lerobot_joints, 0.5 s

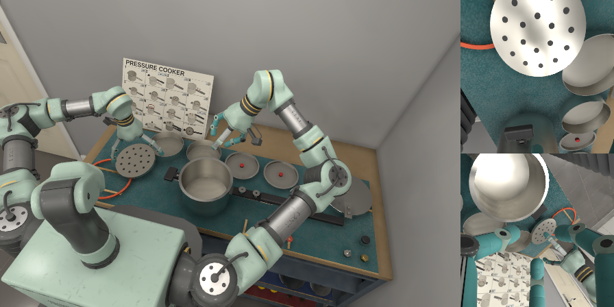R joints 96 39 -66 96 -100 118 98, 457 -116 336, -15 47 -87, -27 82 50, 46, tips 0 -31 146, 27 16 147, -26 15 146. L joints 89 45 -84 109 -126 108 53, 495 203 154, 9 -8 -99, 91 40 5, 142, tips 0 99 135, 85 -49 136, -86 -49 135. Torso joints 302. Base. Camera -120 -245 976, 64 10 -76, 24 -97 7
{"right_j1.pos": 96.3, "right_j2.pos": 38.9, "right_j3.pos": -65.7, "right_j4.pos": 95.6, "right_j5.pos": -99.7, "right_j6.pos": 118.1, "right_j7.pos": 98.0, "right_grip.pos": 32, "right_thumb_x.pos": 0.0, "right_thumb_y.pos": -30.6, "right_thumb_z.pos": 146.2, "right_index_x.pos": 27.3, "right_index_y.pos": 15.6, "right_index_z.pos": 146.6, "right_middle_x.pos": -26.4, "right_middle_y.pos": 15.0, "right_middle_z.pos": 146.3, "left_j1.pos": 89.4, "left_j2.pos": 45.3, "left_j3.pos": -84.5, "left_j4.pos": 108.9, "left_j5.pos": -126.1, "left_j6.pos": 107.5, "left_j7.pos": 52.9, "left_grip.pos": 100, "left_thumb_x.pos": 0.0, "left_thumb_y.pos": 98.7, "left_thumb_z.pos": 135.3, "left_index_x.pos": 85.4, "left_index_y.pos": -49.4, "left_index_z.pos": 135.6, "left_middle_x.pos": -86.0, "left_middle_y.pos": -49.3, "left_middle_z.pos": 135.1, "t1.pos": 302.1, "forward.pos": 0.0, "left.pos": 0.0, "turn_left.pos": 0.0}

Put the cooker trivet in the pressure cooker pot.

{"right_j1.pos": 96.3, "right_j2.pos": 38.9, "right_j3.pos": -65.8, "right_j4.pos": 95.5, "right_j5.pos": -99.7, "right_j6.pos": 118.2, "right_j7.pos": 97.9, "right_grip.pos": 32, "right_thumb_x.pos": 0.0, "right_thumb_y.pos": -30.7, "right_thumb_z.pos": 146.2, "right_index_x.pos": 27.3, "right_index_y.pos": 15.7, "right_index_z.pos": 146.5, "right_middle_x.pos": -26.5, "right_middle_y.pos": 15.1, "right_middle_z.pos": 146.3, "left_j1.pos": 80.4, "left_j2.pos": 53.8, "left_j3.pos": -80.3, "left_j4.pos": 109.9, "left_j5.pos": -128.5, "left_j6.pos": 99.4, "left_j7.pos": 63.9, "left_grip.pos": 100, "left_thumb_x.pos": 0.0, "left_thumb_y.pos": 98.7, "left_thumb_z.pos": 135.3, "left_index_x.pos": 85.8, "left_index_y.pos": -49.9, "left_index_z.pos": 135.0, "left_middle_x.pos": -86.1, "left_middle_y.pos": -49.3, "left_middle_z.pos": 135.0, "t1.pos": 302.1, "forward.pos": 0.0, "left.pos": -0.1, "turn_left.pos": 0.0}
